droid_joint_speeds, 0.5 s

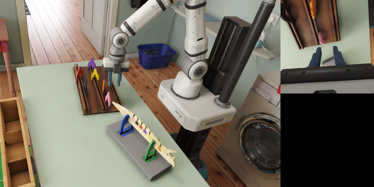R joints 9 13 123 3 45 94, 467 -55 151, 0 3 -100, -97 26 1, 30. Torso joints 440. Camera 876 767 770, -46 -67 -58, -87 46 16

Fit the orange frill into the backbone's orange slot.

[0.42, 0.20, -0.10, -0.05, -0.11, -0.08, 0.73, 0.000]
